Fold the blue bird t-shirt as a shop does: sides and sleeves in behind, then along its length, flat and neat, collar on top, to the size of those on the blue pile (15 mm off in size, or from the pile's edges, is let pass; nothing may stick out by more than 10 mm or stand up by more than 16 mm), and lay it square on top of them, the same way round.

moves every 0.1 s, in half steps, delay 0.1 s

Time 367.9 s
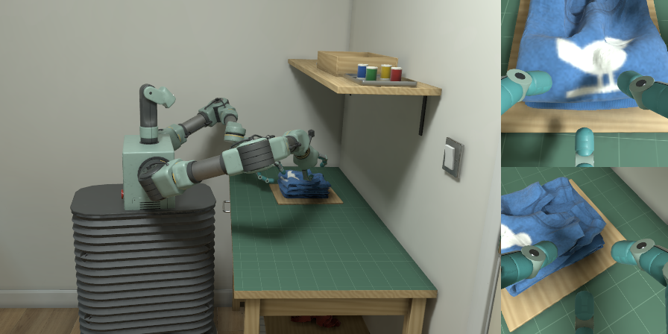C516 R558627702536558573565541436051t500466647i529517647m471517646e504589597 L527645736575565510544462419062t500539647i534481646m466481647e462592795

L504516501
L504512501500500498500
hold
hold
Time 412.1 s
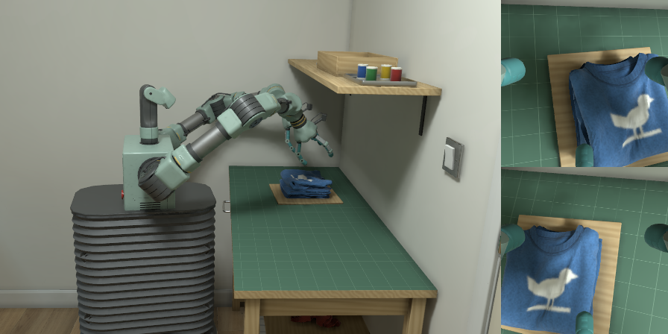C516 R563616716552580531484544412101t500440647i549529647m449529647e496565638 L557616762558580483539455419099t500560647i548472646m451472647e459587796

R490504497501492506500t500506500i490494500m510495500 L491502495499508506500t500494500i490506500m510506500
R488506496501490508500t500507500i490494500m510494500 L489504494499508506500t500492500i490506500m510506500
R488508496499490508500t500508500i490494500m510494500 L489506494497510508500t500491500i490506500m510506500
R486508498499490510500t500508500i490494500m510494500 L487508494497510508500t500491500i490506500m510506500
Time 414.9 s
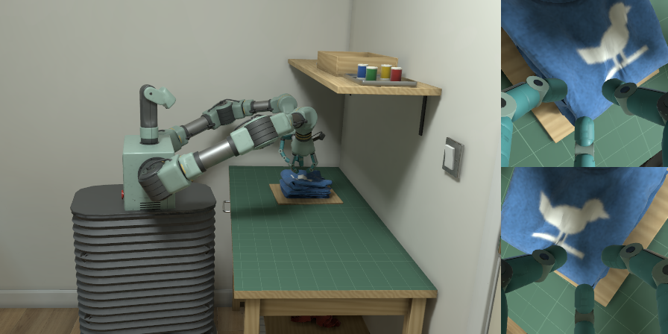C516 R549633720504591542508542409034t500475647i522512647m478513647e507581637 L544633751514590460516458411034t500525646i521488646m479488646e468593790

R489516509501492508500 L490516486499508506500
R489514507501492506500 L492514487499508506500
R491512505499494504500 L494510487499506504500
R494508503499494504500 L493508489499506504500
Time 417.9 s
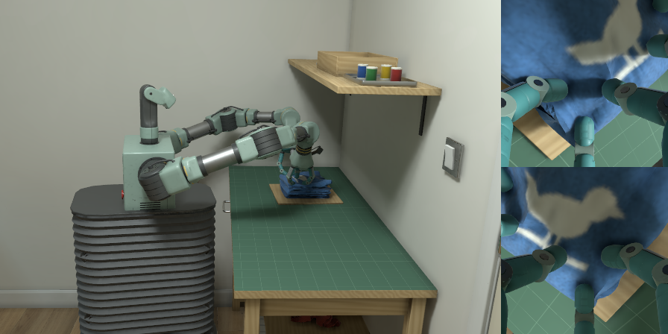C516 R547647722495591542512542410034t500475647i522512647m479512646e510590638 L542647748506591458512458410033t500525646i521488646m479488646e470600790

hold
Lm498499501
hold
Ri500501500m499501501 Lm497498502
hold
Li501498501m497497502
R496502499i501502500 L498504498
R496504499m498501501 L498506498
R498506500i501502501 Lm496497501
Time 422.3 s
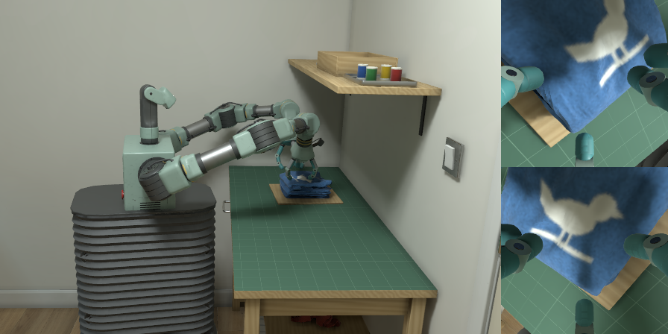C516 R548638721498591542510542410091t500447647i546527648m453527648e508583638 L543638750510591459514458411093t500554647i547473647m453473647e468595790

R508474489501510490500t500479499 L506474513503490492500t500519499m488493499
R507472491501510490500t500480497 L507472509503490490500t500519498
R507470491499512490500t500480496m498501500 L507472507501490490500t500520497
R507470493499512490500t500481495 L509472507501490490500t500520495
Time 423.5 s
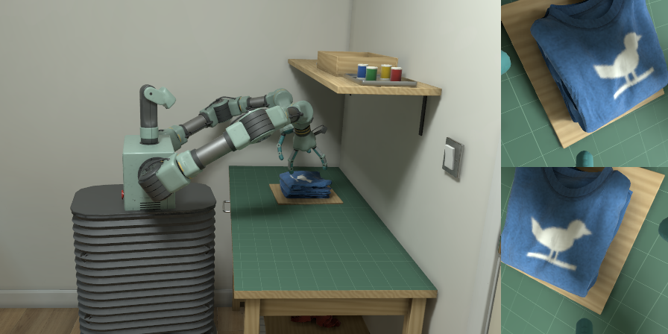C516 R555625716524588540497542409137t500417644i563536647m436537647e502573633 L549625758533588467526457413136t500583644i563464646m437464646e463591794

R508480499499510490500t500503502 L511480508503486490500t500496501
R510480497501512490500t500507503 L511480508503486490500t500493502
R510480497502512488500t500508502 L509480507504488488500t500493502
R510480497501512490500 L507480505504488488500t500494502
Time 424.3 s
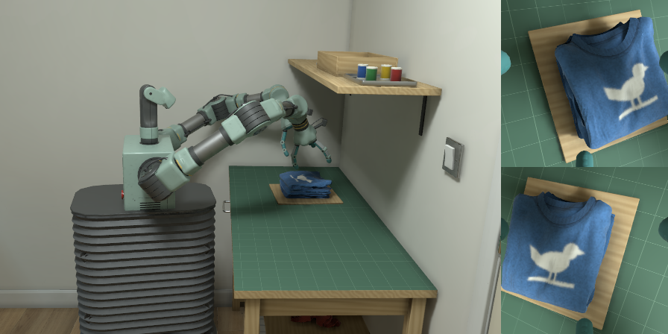C516 R559620716538585536490543410131t500426646i563536647m436537647e499568635 L553620761547585475533457416130t500573647i563464646m437464646e460589796

R510484497501512490500 L510484503503488490500
R510484497501512490500 L510484503503488490500
R510486499499512490500 L510486501501488490500
R508488499499510490500 L508488501501490490500
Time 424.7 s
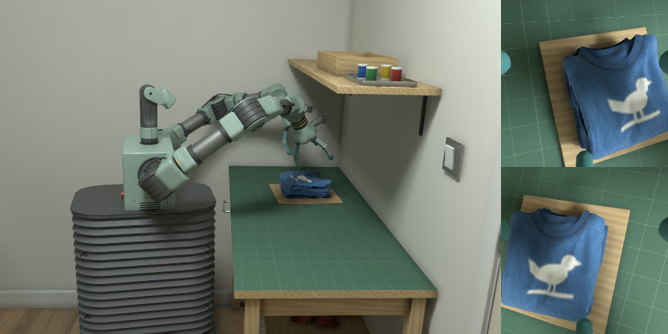C516 R562617716546582534487544411130t500427646i563536647m436537647e497566636 L556618762553582480536456418129t500573647i563464646m437464646e460588796

R506490499499510492500 L506490501501490492500
R504492499501508494500 L506492499503492492500
R504492499501508494500 L504492499503492494500
R504494499 L504494499
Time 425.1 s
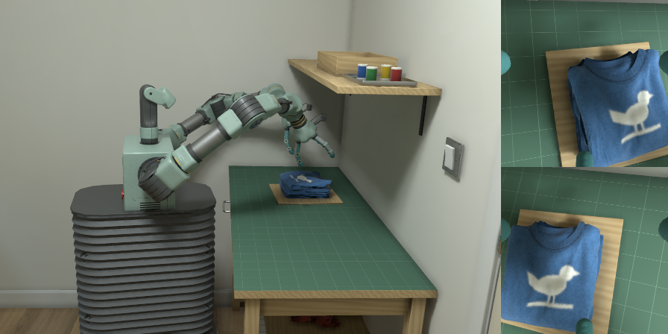C516 R563616716552580531483545412130t500427646i563536647m436537647e496565638 L557616762559579484539455420129t500573647i563464646m437464646e459588796

R502496498501504496500 L502494498501496496500
hold
hold
hold
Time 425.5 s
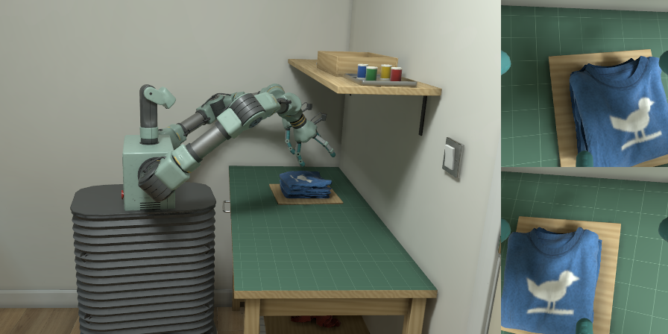C516 R564616716554579530482545413130t500427646i563536647m436537647e495564638 L558616762560579485540454420129t500573647i563464646m437464646e459588796

Rt500504500i497498500m503498500 L496498497502500502500t500497500i496502500m504502500
R500498498t500512500i490494500m510494500 L497498495502502502500t500489500i489506500m511506500
R503500496502498502500m510494500 L497500495501502504500i489506500m511506500
R505502497t500508500i490495500m510495500 L497502495501504506500t500491500i489506500m511506500
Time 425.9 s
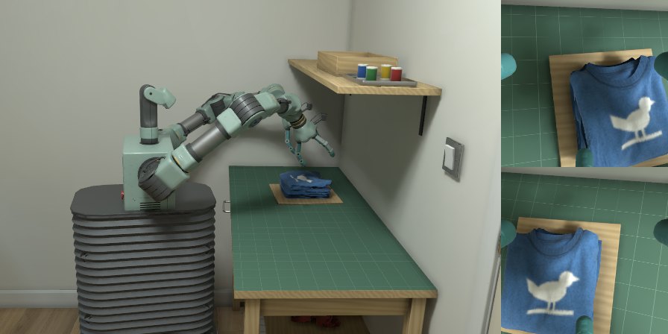C516 R564616716554579530483545413112t500437647i556532647m444532647e495564638 L558616762559579485540455420111t500565647i555469646m446468646e459587796

R506502497502496502500t500505500i490494500m510494500 L497504495503504508500t500494500i489506500m511506500
R508502499i490494500m510494500 L497504494503504508500t500495500i489506500m511506500
R510504499504496503500t500505500i490494500m510494500 L495504491505506509500t500494500i489506500m511506500
R510506499504496503500t500507500i490494500m510494500 L493506489505506511500t500493500i489506500m510506500
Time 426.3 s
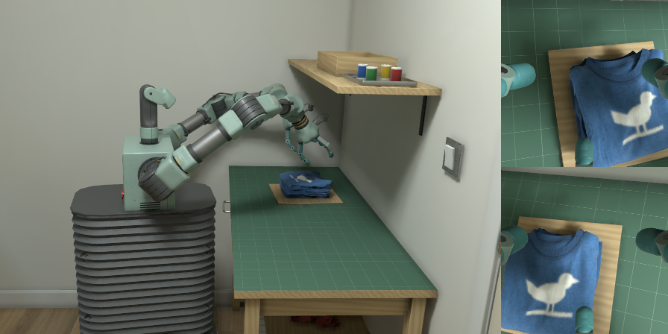C516 R566617717552579532484546413091t500442647i545526647m455526647e497566638 L557617762555582485540459418088t500558647i542475646m458475646e461587794

R512508500504496503500t500509500i490494500m510494500 L493508489504506513500t500491500i496503500m504503500
R512508500504494503500t500509500i490494500m510494500 L493510489504506513500t500491500i496503500m504503500
R512510502504494503500t500508500i489494500m511494500 L493510489504508513500t500490500i497502500m503502500
R512510502503494505500t500511500i490494500m510494500 L495512489504508513500t500499500i498501500m502501500
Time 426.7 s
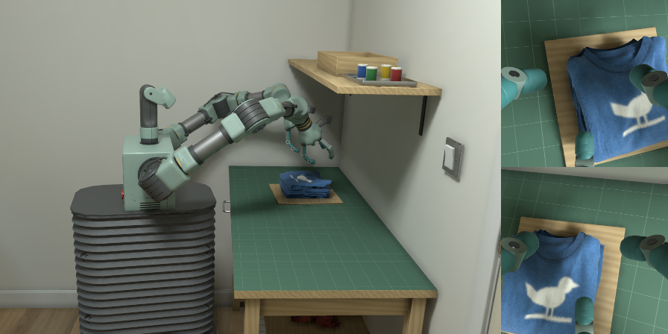C516 R568619717549580535486547413067t500453647i533519647m467519647e499569637 L556619760548587485539464416071t500547647i536479646m464479647e463586791

R514510502t500512500i495497500m505497500 L496512487504508513500t500495499i490505498m510506498
R514510502503496505500t500512500i496498500m504498500 L494512487504506513500t500495500i499500500m501501500
R512512504504494503500t500502500i498499499m502499499 L494512487504506513500t500493499i494504499m506504499
R512510504504494503500t500503499i492496498m508495498 L494512487504506513500t500498500i503498501m496498501
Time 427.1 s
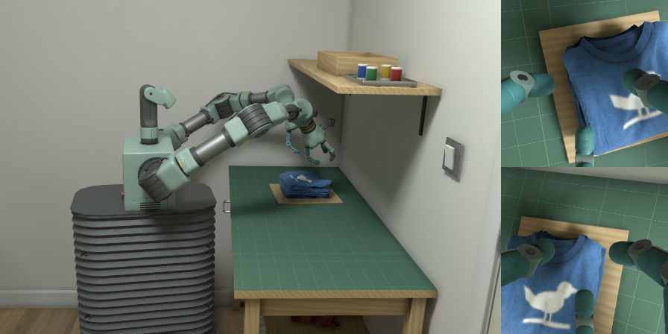C516 R571621718546580538487549414049t500465647i527515647m473515647e502573638 L556622758540590485539469413060t500541646i532482646m468482646e466585787

R512512504504494503500t500503500i499500500m501500500 L494512485504508513500t500499500
R512512504504496503500t500505499i496498499m504498499 L494514485504508513500i504498501
R512512504504496503500t500510498i491495497m509495497 L494516485506508515500
R512512504504496503500t500501500i501500500m499501500 L496516487506506515500
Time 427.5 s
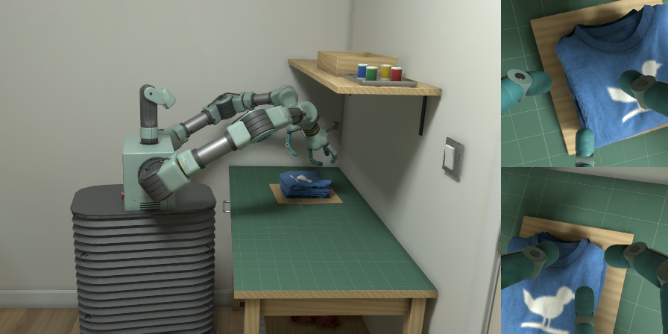C516 R573623719544580541488550414038t500470646i521513645m478513645e504576638 L555625756532594486537474411063t500540646i534480647m466480647e469585783

R512512504504494503500t500500501i505502501m496503501 L494516485506506513500
R512514504503494505500m493504502 L494514485504506513500
R511514506503494505500 L494516485504508513500
R513516508 L494518483504508513500
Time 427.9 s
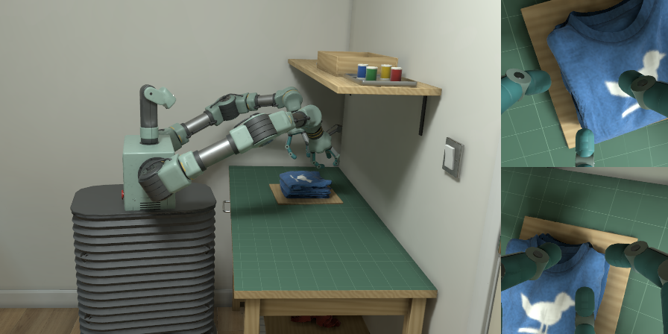C516 R576626720540580544490552415044t500470647i526514646m475515646e506580639 L554629754523597488535480408064t500540646i534480647m465480647e472585777

R513518510504496503500 L495518481504508513500
R511516510504494503500 L495518481504506513500
R511516510504494503500 L495518481504508513500
R511516510504494503500 L493522481504508513500
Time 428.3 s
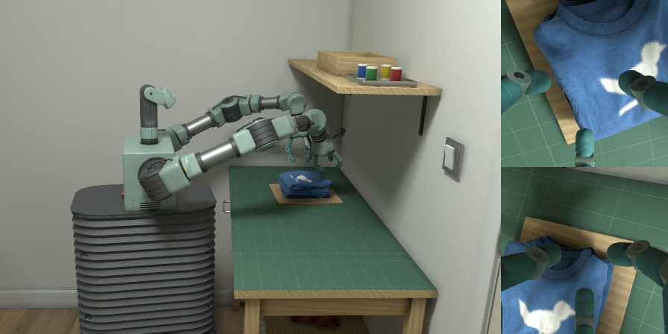C516 R578629722538580546492553416044t500470647i526515646m474515646e508585642 L554632751516598489532484407064t500540646i534480647m465480647e476586772

R511520512 L495522481504508513500
R511518512504496503500 L495522481504506513500
R509518511502496502500 L495518481504506513500
R507514509502496502500 L494516483505504511500
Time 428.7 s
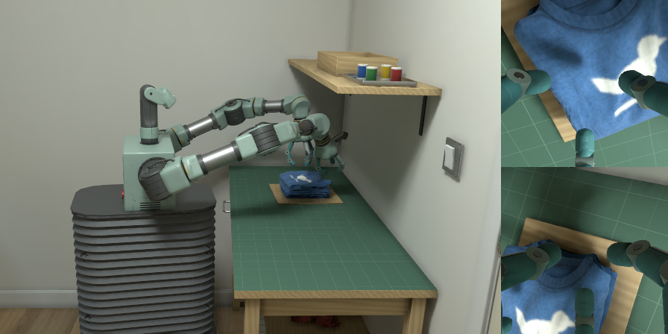C516 R580633724535580549493554416044t500470647i526515646m474515646e509589645 L553636748508599491529489405064t500540646i534480647m465480647e479588766

R505512509502496502500 L494512485503504508500
R503510506 L494512487503504506500
R503506506502498502500 L493510489
R501506504 L495508491501502504500
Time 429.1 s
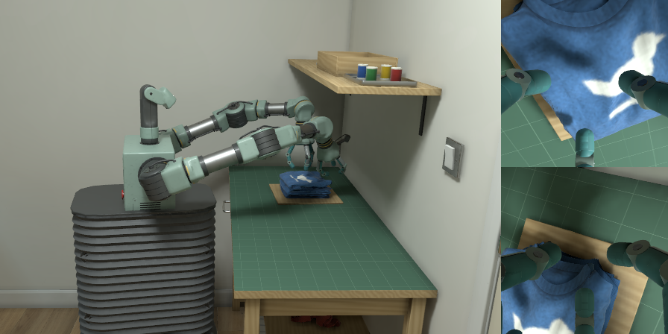C516 R582635726533580550494555416044t500470647i526515646m474515646e510592648 L553638746503600493527492404064t500540646i534480647m465480647e481589762

L495504495
hold
hold
hold
hold
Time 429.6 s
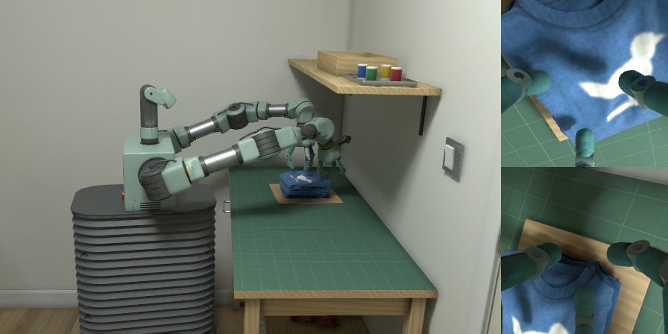C516 R582636726533580550494555417044t500470647i526515646m474515646e510593649 L552639745502600493527493404064t500540646i534480647m465480647e482590761

hold
L494498499
L494498501
hold
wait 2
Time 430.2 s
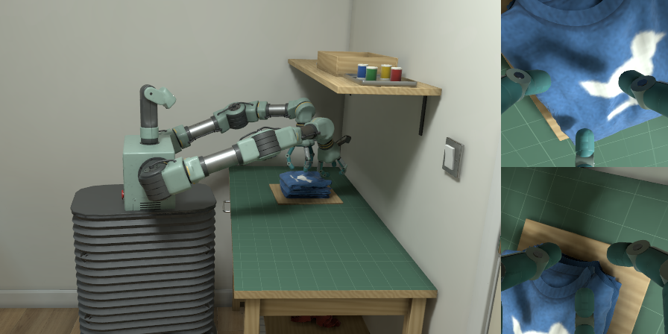C516 R582636726533580550494555417044t500470647i526515646m474515646e510593649 L552639746502600493527493404064t500540646i534480647m465480647e481590761

hold
R496502497 L494502499
R496506497 L494508497
R496510497 L494512497
R496512499 L496512499
R496512497 L496510499
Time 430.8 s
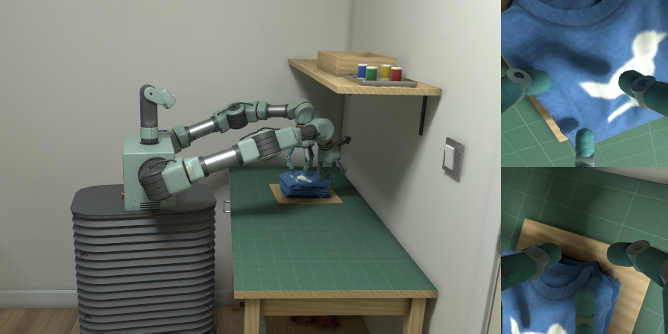C516 R582637726533580550494555417044t500470647i526515646m474515646e510594649 L552641745502600493527493404064t500540646i534480647m465480647e481591762

R496512497 L496510499
R496512497 L496512499
R496512499 L496512499
R496512499 L496512499
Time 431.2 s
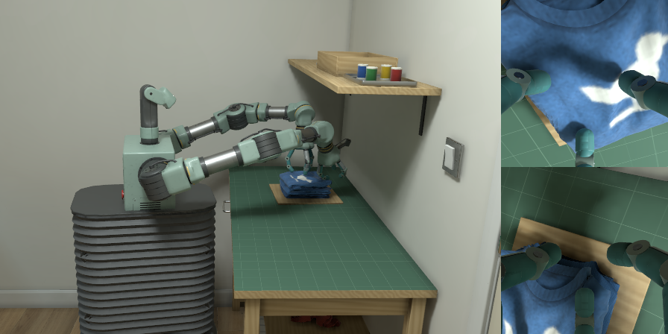C516 R582640726533580550494555417044t500470647i526515646m474515646e511595648 L552643746502600493527493404064t500540646i534480647m465480647e481592763

R496510497 L494512499
R496510497 L494512499
R496510497 L496512497
R494512499 L496510497
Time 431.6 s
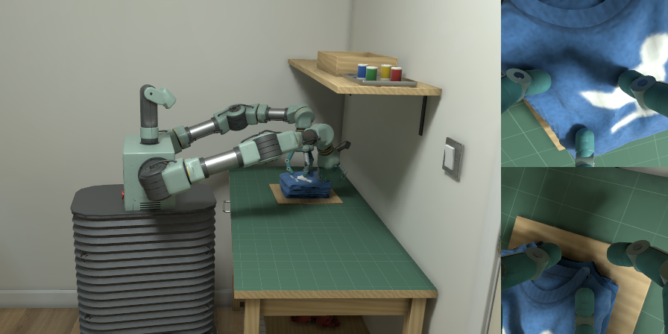C516 R582642726533580550494555417044t500470647i526515646m474515646e511596647 L552645746502600493527493404064t500540646i534480647m465480647e481593764

R496512499 L496510499
R496512499 L496510499
R496510499 L496512499
R496510499 L496512499
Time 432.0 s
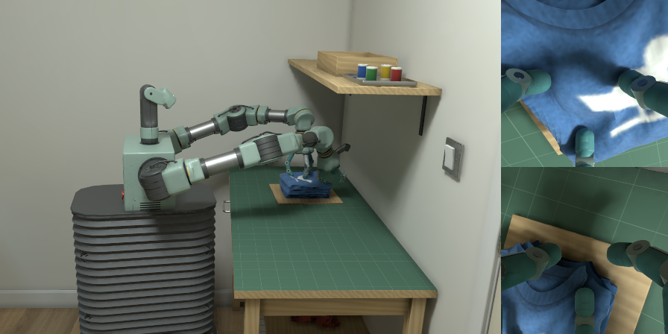C516 R582644726533580550494555417044t500470647i526515646m474515646e512597647 L552647746502600493527493404064t500540646i534480647m465480647e482594765

R496510497 L496512499
R496508497 Lm500499500
hold
hold
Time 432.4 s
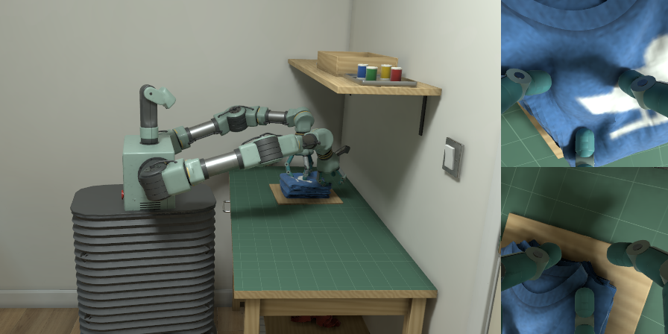C516 R582646726533580550494555417044t500470647i526515646m475515646e512598647 L552648746502600493527493404063t500540646i534481646m466481646e482594766

Rm499501501
Rm498501501 Li501499500
hold
Rm498502501
Lm499499501
Rm498502501 Li501499501
hold
Rm497502501
hold
Lm499498501
R498498500m497503501
R498492500 L498498500
R498484500 L498492500
R496478499 L496484499i501499501
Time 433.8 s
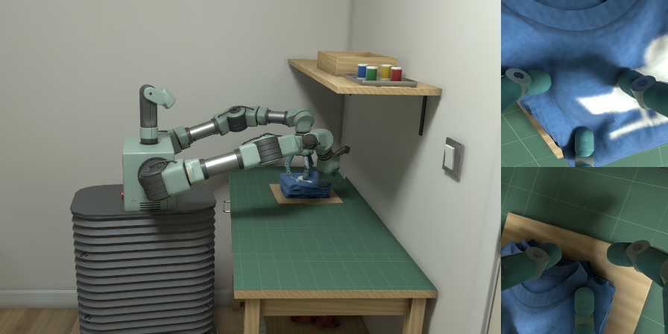C516 R582646726532580550494555417044t500470647i526515646m474515647e512598647 L552648746502600493527493404064t500540646i534480647m466480647e482594765

R496474499 L496480499
R496474499 L496476499
R496474499m501499499 L496474499m499500500
R496474497m502498499 L496474499i499500499m500501499
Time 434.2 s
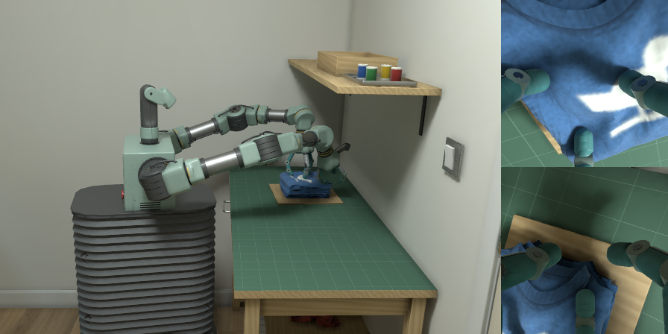C516 R582642726533580550494555417046t500470647i526515646m472517647e511596647 L552645746502600493527493404065t500540646i535479647m465479647e482592764

R496474497 L496476499i499501499
R496474497 L494476497
R496476499 L494476497
hold
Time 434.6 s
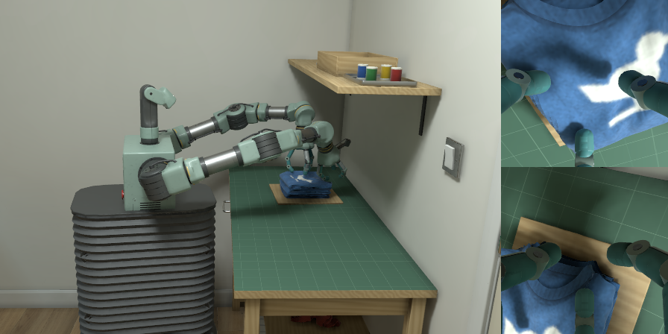C516 R582638726533580550494555417045t500470647i526515646m474515647e511594648 L552641746502600493527493404064t500540646i534480646m465480646e481590762

R496490497 L496490499
R496496497
hold
hold
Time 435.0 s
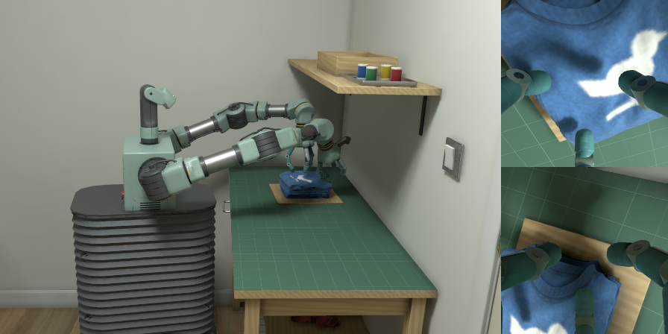C516 R582637726533580550494555417044t500470647i526515646m474515647e510594649 L552640746502600493527493404064t500540646i534480646m465480646e481590762

R494494497t500496500i504503500m496502500 L496496501500500498500t500504500i504498500m496498500
R493492495500500498500t500487500i511507500m489506500 L495492503t500513500i511493500m489494500
R491488493t500480500i518511500m482510500 L497488508499498496500t500521500i518489500m482490500
R489484490498502498500t500475500i522513500m478513500 L497484510499496494500t500523500i523487500m478487500
R489480488498504498500t500475500i524514500m476514500 L496482512497494492500t500523500i520489500m480489500
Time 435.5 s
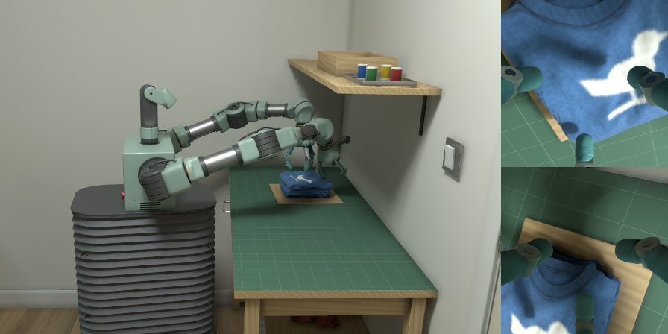C516 R581636726533580550494555417073t500454647i538522647m462522647e510592647 L552639746503600493528492404093t500556647i547473647m453473647e481589763

R487478488498504498500t500479500i522512500m478513500 L496478512497496490500t500514500
R484476486498504498500t500486500 L498476516495494489500
R482472485497504495500t500490499m493504499 L500474518496494487500
R482470485497506495500e489470490 L499472520496492487500
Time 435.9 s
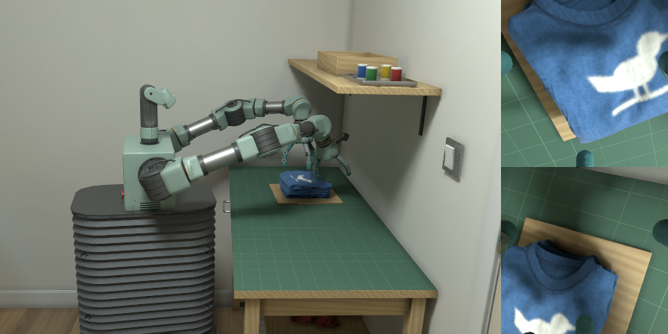C516 R579632723536580548493554416128t500428647i563536647m437536647e509588644 L553635749510599491531488406129t500573647i563464647m437464647e478587768

R482472485497506495500t500497500e489470494 L500472518496492485500
R482472485496506497500t500501500 L498472518496492485500
R482474485496504497500t500501500 L500474516496492485500
R482474487496506497500 L500474516496492485500
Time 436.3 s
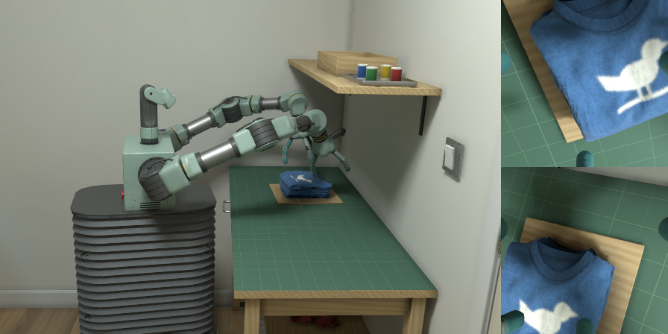C516 R577628721539580545491552415130t500426647i563536647m437536647e507582641 L553631752518598489533484407130t500573647i563464647m437464647e474586775

R484476488497506495500 L500476514494492485500
R481478489497506495500 L500476514494494485500
R481480491497504495500 L500478514494494485500
R481480493497504495500 L500478512496494485500
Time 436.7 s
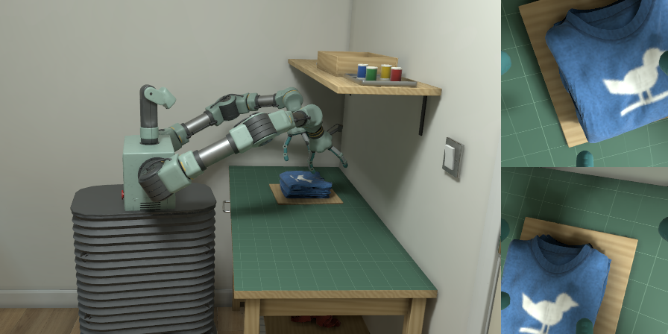C516 R575624719542580542490551414130t500427646i563536647m437537646e504577639 L554627755527595487536478409130t500573647i563464647m437464647e470585780

R483482494496506497500 L500480512496492487500
R483482494498506498500 L500480512496492487500
R483482494498506498500 L500480512496492485500
R481484493497504495500 L501480510496492485500
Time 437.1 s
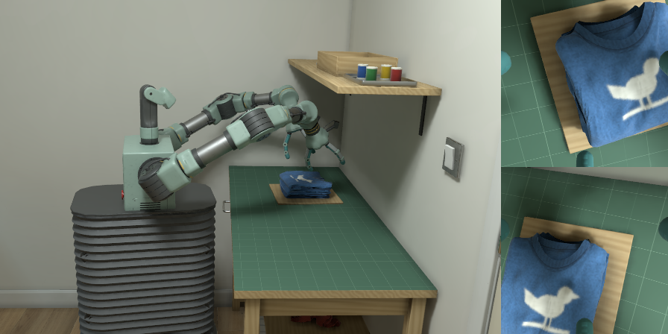C516 R572621719545580540488549414130t500427646i563536647m437537646e502574638 L555624757535593486538472412130t500573647i563464647m437464647e467585785

R481482491497506495500 L501480510496492485500
R481484493497506495500 L501480510494492485500
R483484494497506495500 L501482510494492485500
R482486496497504495500 L503482508496492485500
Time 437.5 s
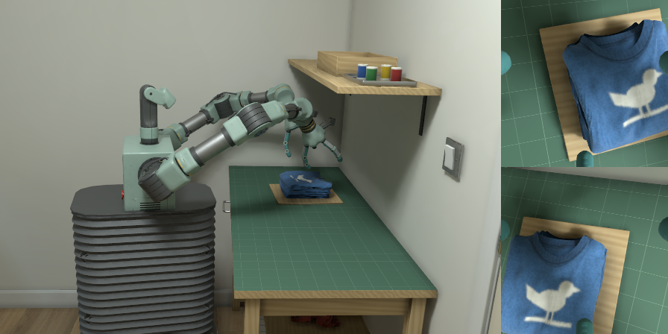C516 R570619717548580537486548413130t500427646i563536647m437537646e500570638 L556621759544589485539466414130t500573647i563464647m437464647e464585790

R482486496496504497500 L503484508496492487500
R483488494496506497500 L501484506496494487500
R483488494496506497500 L501484506496494487500e488502514
R484490496 L501486506496494487500
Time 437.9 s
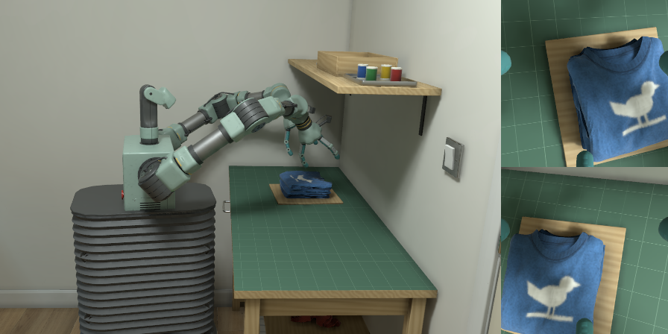C516 R567617717551579533484547413130t500427646i563536647m437537646e497567638 L557618761551585485540461417130t500573647i563464647m437464647e461586793

R484490496499504496500 L501486504496494487500
R488494496498504498500 L500490502497494490500
R488494496498504498500 L500492500497496492500
L500494500499496494500
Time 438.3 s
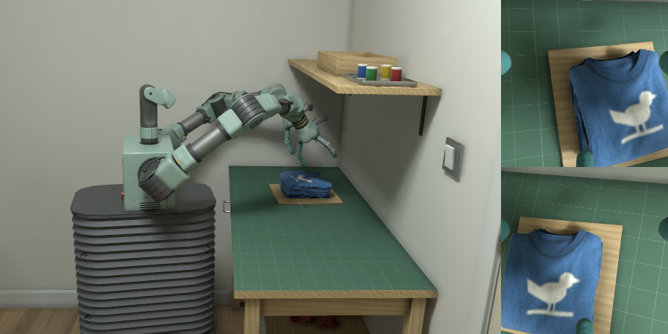C516 R565616716553579531483546413130t500427646i563536647m437537646e495564638 L557617762557580485540456419130t500573647i563464647m437464647e459586795

R492496497498502498500 L500494500499498496500
hold
hold
hold
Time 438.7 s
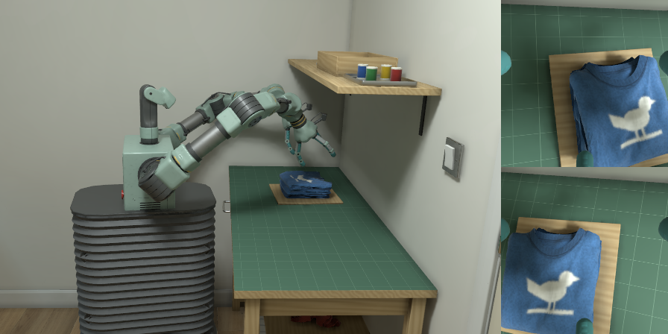C516 R564616716554579530482545412130t500427646i563536647m437537646e495564639 L558616762560579485540455420130t500573647i563464647m437464647e459586796

hold
hold
L498496498
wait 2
B496500500
B486500500
L497496495 B471500500
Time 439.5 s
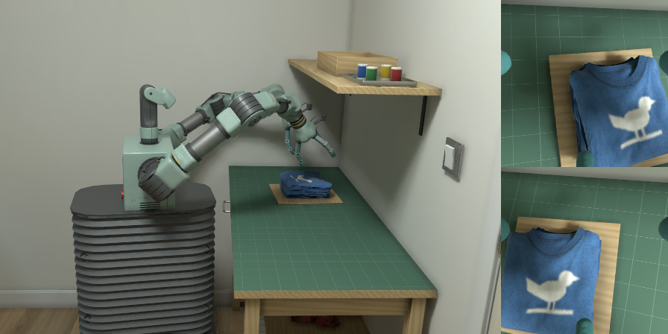C516 R562617716553579529482545412130t500427646i563536647m437537646e493564638 L556617762559579485540455420130t500573647i563464647m437464647e457586795

B456500500
B445500500
B439500500
B438500500
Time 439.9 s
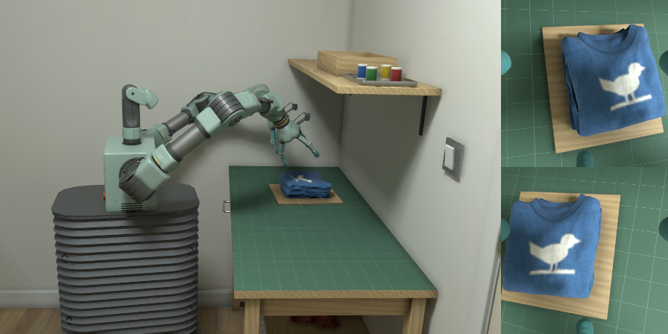C516 R538615710554579530483545412130t500427646i563536647m437537646e472563633 L532615756560579485540455420130t500573647i563464647m437464647e436586791

B442500500
B451500500
B464500500
B479500500
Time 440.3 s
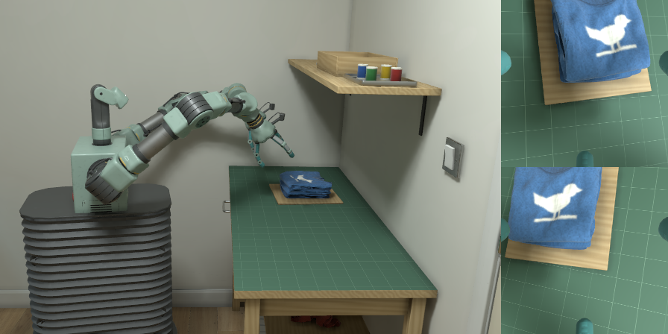C516 R520615706554579530483545412130t500427646i563536647m437537646e453564629 L514615752560579485540455420130t500573647i563464647m437464647e417587785

hold
hold
hold
hold
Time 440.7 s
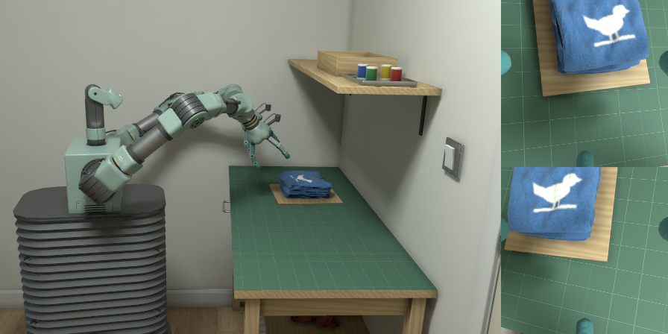C516 R522617706554579529482545412130t500427646i563536647m437537646e452564629 L516617752559579485540455420130t500573647i563464647m437464647e416587785

hold
L492490497500500498500
hold
hold
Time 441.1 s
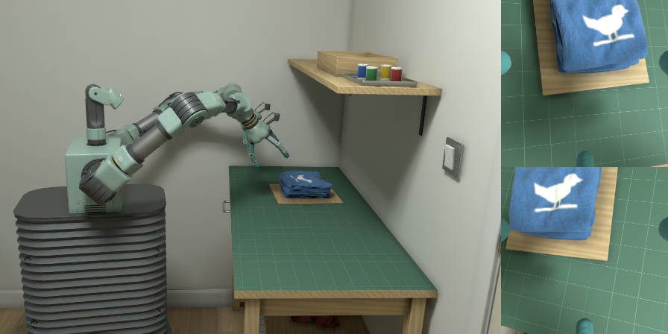C516 R520615706554579530483545412130t500427646i563536647m437537646e451564628 L514616752560579485540455420130t500573647i563464647m437464647e415586785

hold
L496498497
R496496497
hold
